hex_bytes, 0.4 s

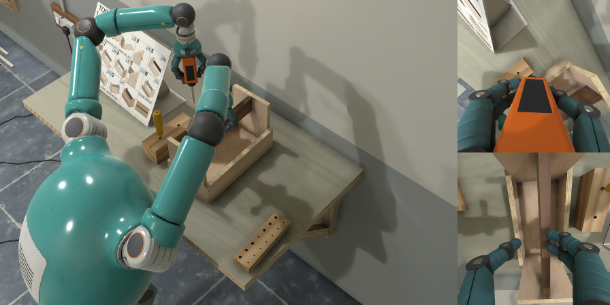R -64 1385 1326, -1 100 -1, -74 0 67, 40, tips 0 -29 145, 12 28 147, -12 28 147. L -165 1338 1502, 2 100 -2, 100 -1 8, 35, tips 0 26 144, 12 -26 146, -12 -26 146. Base. Camera 1605, -2 76 65, 100 3 0

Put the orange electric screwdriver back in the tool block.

87F7217E2800800800AEA8008008008008008008008008007337528AE8287F7DE9D7A800800800800800800800800800800800800
